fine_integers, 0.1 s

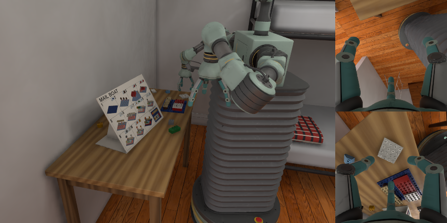R 309 -529 82, 1 -3 -100, -29 96 -4, 83, tips 0 -50 147, 43 25 147, -43 25 147. L 300 285 343, 0 0 -100, 0 -100 0, 142, tips 0 82 147, 71 -41 147, -71 -41 147. Base. Camera 483 1143 714, -3 -90 -44, -100 2 2
30926,-52878,8157,-4527,30988,-573,8298,0,-4985,14691,4263,2457,14673,-4281,2470,14661,29990,28531,34317,-31379,13,-9,14210,0,8201,14657,7107,-4106,14653,-7108,-4104,14653,0,0,0

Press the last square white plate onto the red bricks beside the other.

30275,-55193,6706,-5472,30834,-554,8356,0,-5010,14693,4299,2469,14675,-4316,2481,14663,29987,28538,34314,-31391,16,-13,14210,0,8202,14656,7108,-4107,14653,-7108,-4104,14653,-2,-1,0
